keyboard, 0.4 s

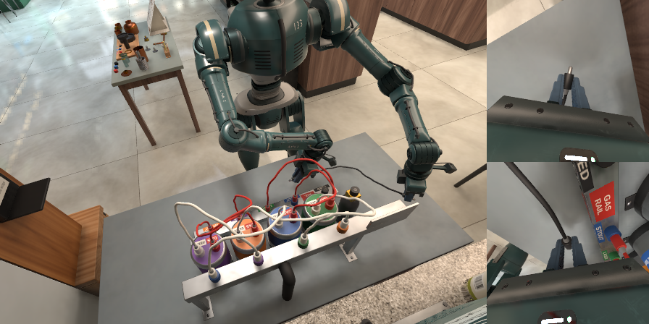R 130 804 573, -34 94 -3, 8 0 -100, 16. L 488 768 444, 17 98 -7, -34 -1 -94, 16. Base. Camera 868, -8 76 64, 99 10 0

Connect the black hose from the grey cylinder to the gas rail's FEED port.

R> d35 r13 s2 k1 e11 l21 x15 L> a51 r54 s1 i3 q19 j20 x16
